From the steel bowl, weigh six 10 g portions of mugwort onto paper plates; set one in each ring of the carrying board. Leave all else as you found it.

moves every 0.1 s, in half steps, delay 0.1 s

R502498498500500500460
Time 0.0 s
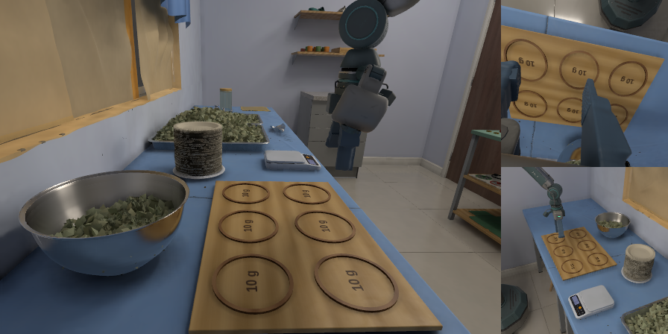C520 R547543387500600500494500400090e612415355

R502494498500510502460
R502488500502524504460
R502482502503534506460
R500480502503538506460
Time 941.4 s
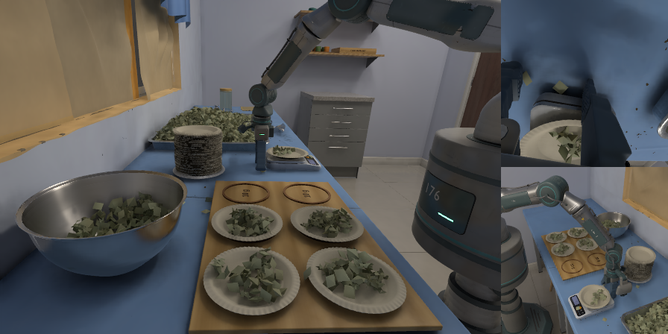C520 R510581505499599512498488599088e565452454

R502498470508498500500
R502498472498498500478
R502504476494498500500
R502506482496500500488
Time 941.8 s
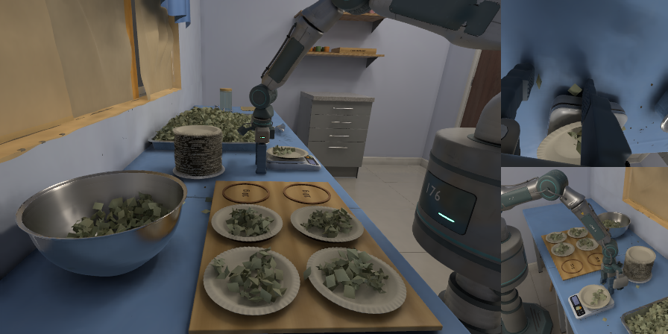C520 R510580499499599516497484599068e563448450

R503504476496498500500
R503502478498494500485
R503502476498492500500
R505500478500494500490
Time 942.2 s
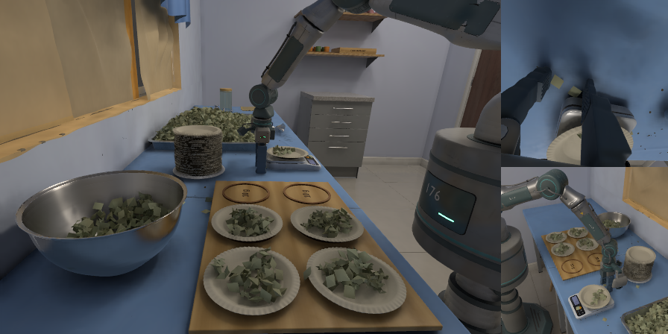C520 R510581494499599511496489599048e563447450

R505500476502492498500
R505498478504490500492
R504498476506490500500
R504498476506490501489
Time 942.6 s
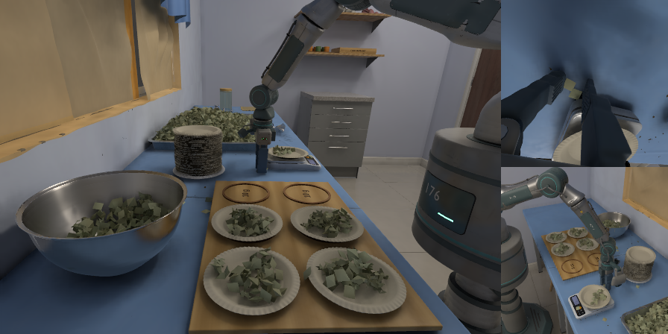C520 R510581490499599511490489599029e563445448

R503498474510488501500
R503498474514486502491
R504498474518484503500
R504498478520486503500
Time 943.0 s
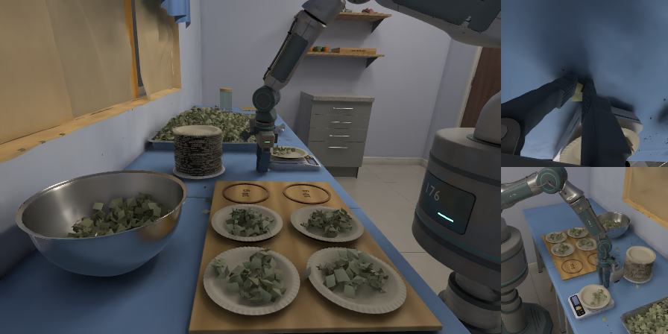C520 R511581486497598517483482597008e562442444

R503498486516490503500
hold
hold
hold
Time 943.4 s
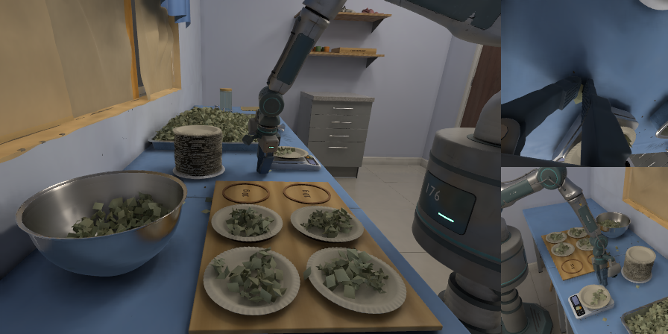C520 R511581483494596526476473593008e561440440

R500492500
R500486500
R500476500
R502470499
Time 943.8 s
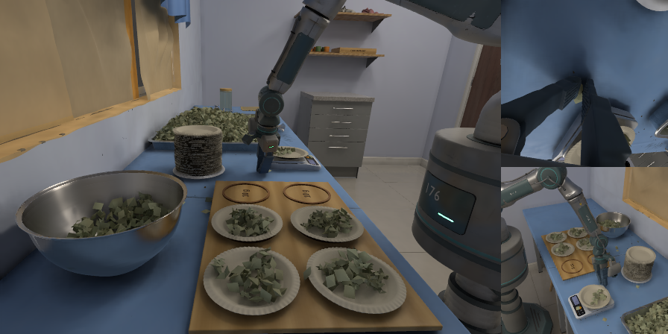C520 R510581483494596526476473593008e561439440

R502464499
R502466499
R502474499
hold
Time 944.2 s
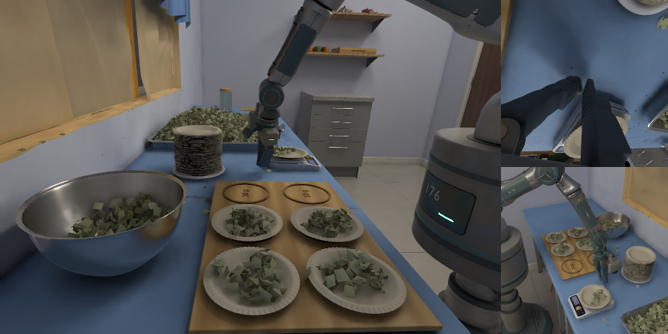C520 R510575483493596526476473593008e563435439

hold
hold
R502496499498486500503
R503492497496470499506
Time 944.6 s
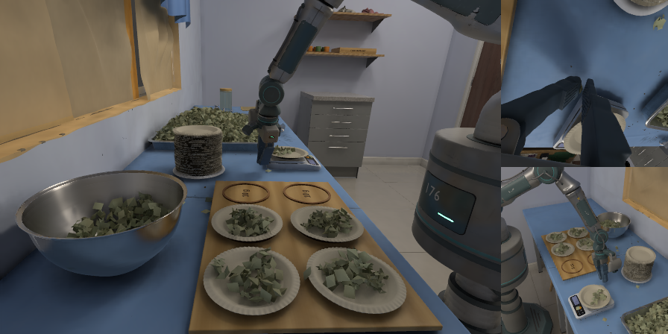C520 R511574483494596526476473593008e563434438

R503490497494462498500
R503490497494462500500
R503492497494462499500
R504494497495460497505
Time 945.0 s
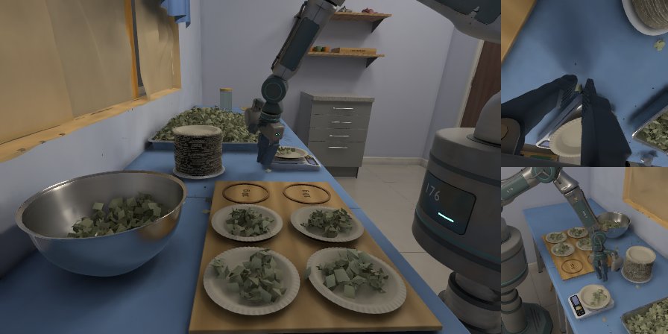C520 R511572483489597520453477585014e565432440

R504496498495460497500
R504496498495460497505
R504498501495462496500
R506498503496462496505
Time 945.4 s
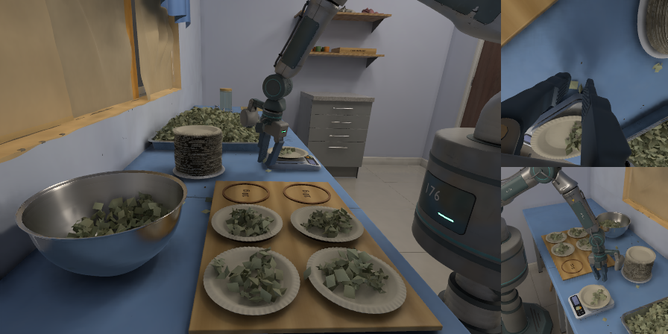C520 R511572483487598514431481569024e567432442

R507504504497462497500
R506506508496460498505
R506508508498460497500
R505506508498464497500
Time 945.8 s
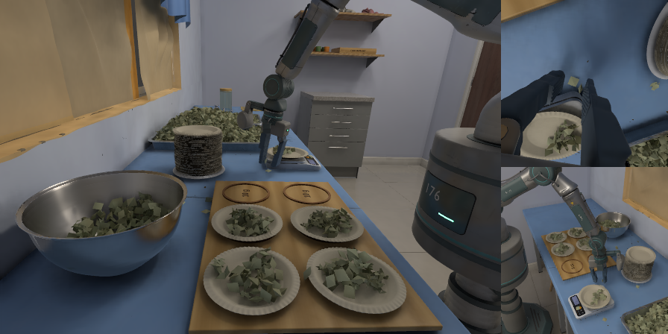C520 R512573484486599508414484549034e568433445

R505502504498476496500
hold
hold
hold
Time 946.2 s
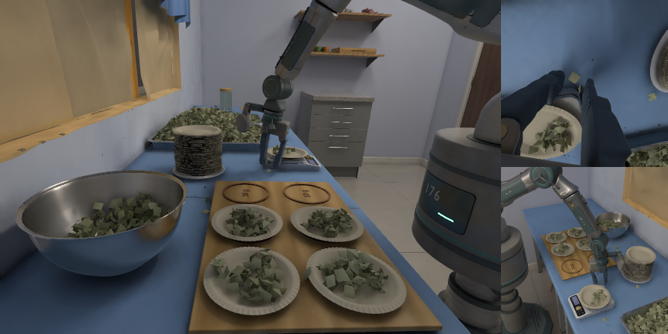C520 R513574485488599505408487536034e568435447

R500518496
R500538494
R500540494
R500522496501500502493
R503506497
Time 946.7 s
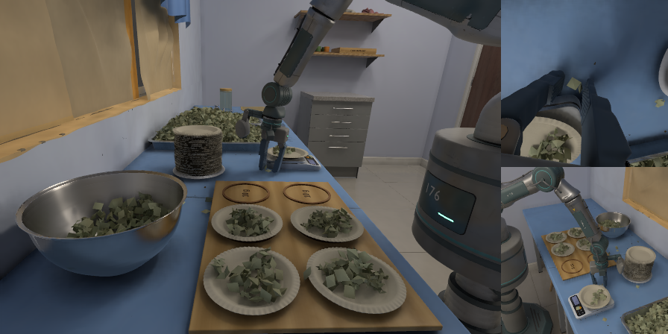C520 R512580485488599505408487536034e566440448

R509502494501500504484
R511500496502500506500
R512500493504500509492
R512500493504500511500
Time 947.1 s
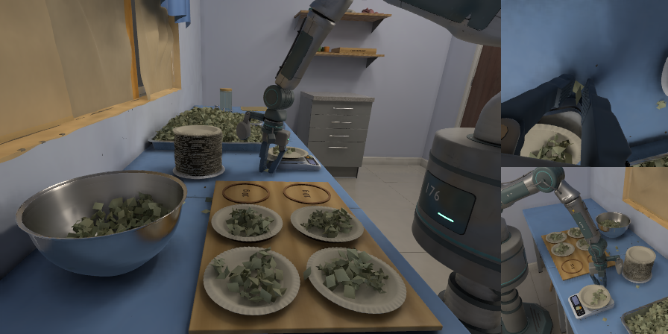C520 R513581484485599506408484536018e567439448

R512500493505500513500
R513500495503500512500
R511500496504502509500
R510500498502502506500
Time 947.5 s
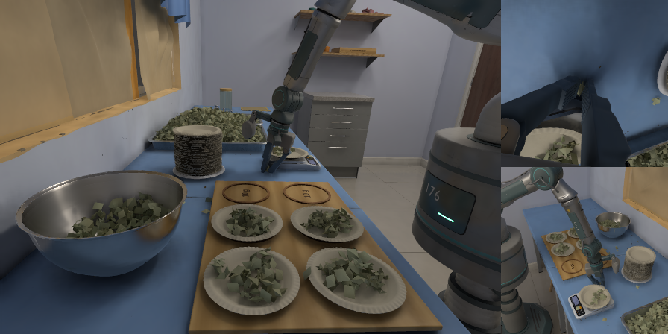C520 R514581483477597509410475535010e568437449

R506500498501500502503
R506500498500500500503
R506498498500500500503
R506494498500500500495
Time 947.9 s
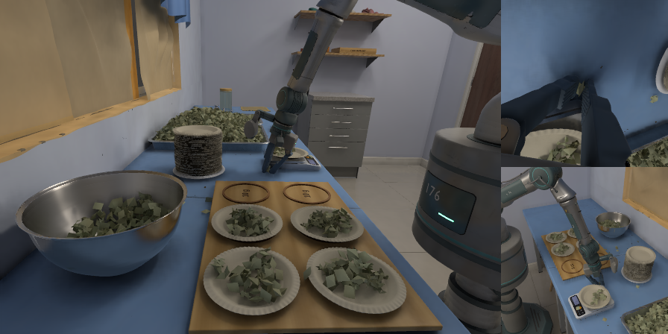C520 R515581483474596511411472535013e569436449

R504486499
R504478499
R504470499
R504468499
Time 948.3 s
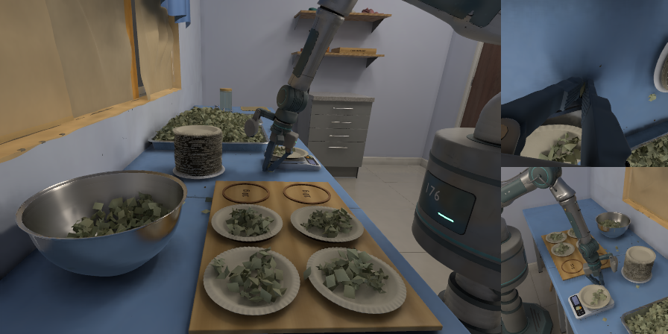C520 R515579483474596511411472535005e570435448

R502468499
R502480499
hold
hold
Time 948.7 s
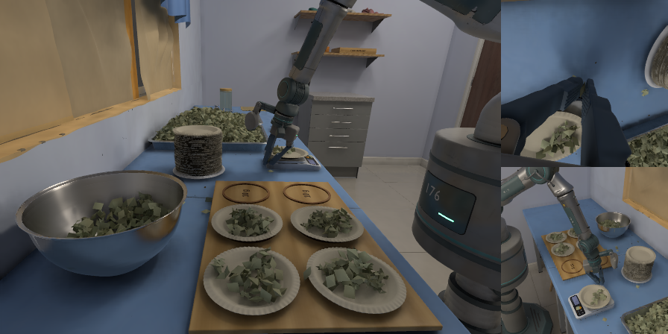C520 R515574483474596511411472535005e571431447

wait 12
R501494497
R501486497500502500500
R502476499
R504462498500504500500
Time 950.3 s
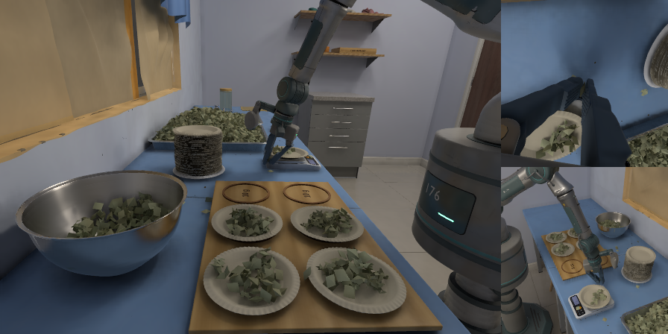C520 R515574483474596510411472536005e572430447

R504448498501504502500
R502430499501506502500
R502420499501506502500
R499416498501506502500
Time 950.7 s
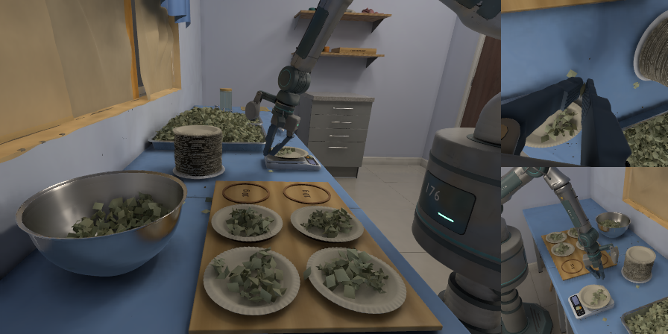C520 R515564483474596512412471538005e575424444

R497418497501506502500
R486422489501504502500
R473430480501502502500
R456450466501496502500
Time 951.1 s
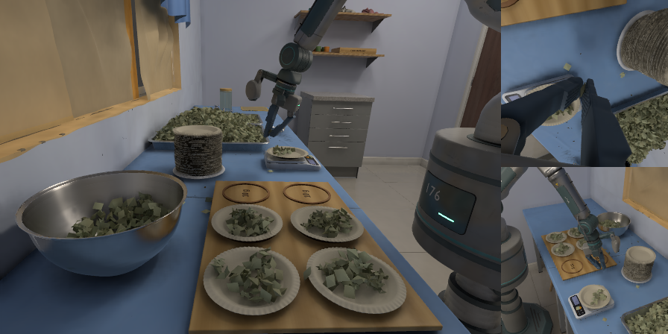C520 R514548483473595513414470541005e581414438

R444470458501492502500
R440488449500490500500
R438492447501490502500
R440496443501488502500
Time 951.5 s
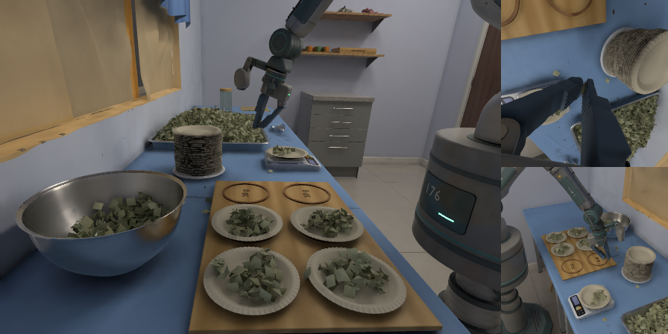C520 R504541475472595513413469538005e579412432

R442494444501488502500
R443496443500488500500
R444496440499490503500
R447498438499490503500
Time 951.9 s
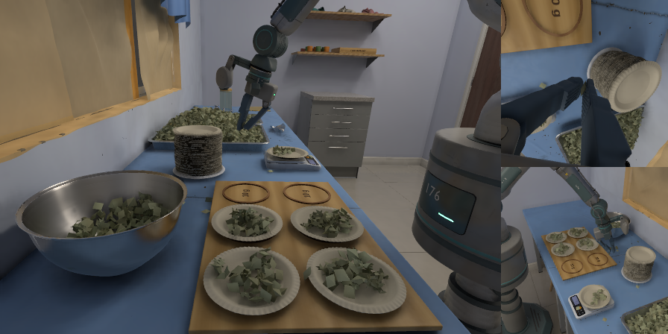C520 R492541464471595511410469531005e573415427

R448496437501490502500
R449494436501488502500
R451496433501488502500
R453496434499490502500
